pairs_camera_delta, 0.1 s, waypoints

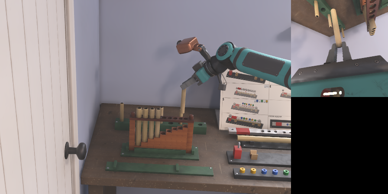R 155 -47 1839, -70 47 54, -38 40 -84, 16. Camera 1008, 3 -90 -44

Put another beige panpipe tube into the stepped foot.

position x=-68 y=-14 z=-79 rotation rx=-0.4 ry=-0.3 rz=+0.3 grip=-16
